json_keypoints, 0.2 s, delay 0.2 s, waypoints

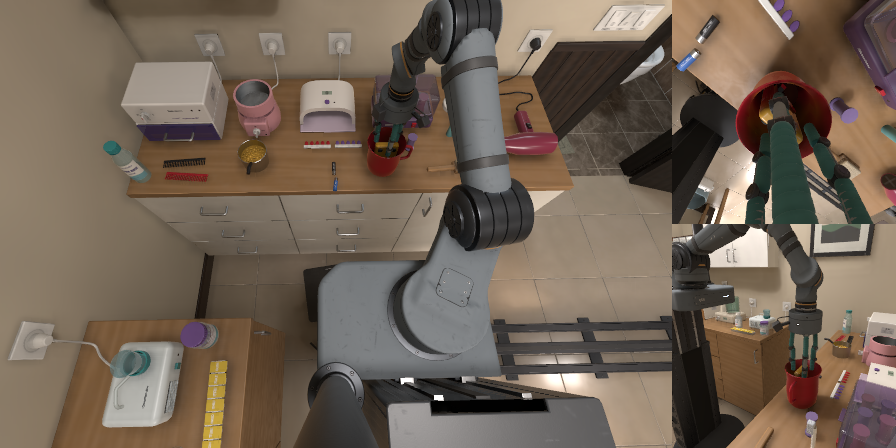R 611 -8 132, 0 1 -100, 100 0 0, 58. Base. Camera -1 168 902, 40 -1 -92, -2 -100 0
{"arm": {"points": [610.6, -9.1, 251.9, 571.7, -8.0, 131.9, 649.4, -7.9, 131.9]}, "base": [0.0, 0.0, 0.000]}

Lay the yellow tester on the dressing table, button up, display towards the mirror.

{"arm": {"points": [607.6, -8.8, 240.8, 571.7, -8.0, 119.9, 649.4, -7.9, 121.8]}, "base": [0.0, -0.5, 0.000]}
